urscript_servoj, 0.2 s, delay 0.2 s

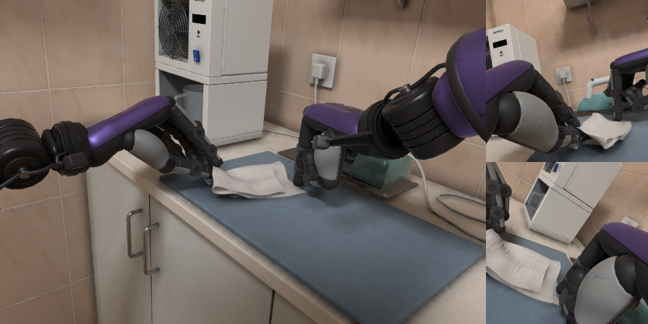R joints -51 137 31 102 -5 -18 131, 942 -340 872, 37 21 -90, 87 25 42, 0, tips 37 77 141, 30 87 219, 11 76 130, -17 70 116, -39 68 105. L joints 53 16 -52 91 -154 23 -135, 913 -144 899, 34 -73 -60, -71 22 -67, 0, tips 25 -69 219, 36 -91 220, 7 -88 219, -22 -88 212, -48 -91 192. Torso joints 341. Camera 169 -255 1204, 93 5 -37, 8 -99 7
servoj([-0.8948, 2.3874, 0.5493, 1.7819, -0.0916, -0.3204, 2.2821]) # right
rq_move(255) # right
set_thumb([0.037, 0.077, 0.141]) # right
set_index([0.030, 0.087, 0.219]) # right
set_middle([0.011, 0.076, 0.130]) # right
set_ring([-0.017, 0.070, 0.116]) # right
set_little([-0.039, 0.068, 0.105]) # right
servoj([0.9248, 0.2795, -0.9096, 1.5826, -2.6800, 0.3992, -2.3568]) # left
rq_move(255) # left
set_thumb([0.025, -0.069, 0.219]) # left
set_index([0.036, -0.091, 0.220]) # left
set_middle([0.007, -0.088, 0.219]) # left
set_ring([-0.022, -0.088, 0.212]) # left
set_little([-0.048, -0.091, 0.192]) # left
set_torso([0.341])

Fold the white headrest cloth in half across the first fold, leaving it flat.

servoj([-0.8862, 2.3638, 0.5398, 1.8004, -0.0965, -0.3160, 2.2719]) # right
set_thumb([0.037, 0.077, 0.140]) # right
set_index([0.029, 0.084, 0.218]) # right
set_middle([0.010, 0.076, 0.130]) # right
set_ring([-0.018, 0.071, 0.116]) # right
set_thumb([0.029, -0.098, 0.208]) # left
set_index([0.035, -0.075, 0.214]) # left
set_middle([0.008, -0.081, 0.215]) # left
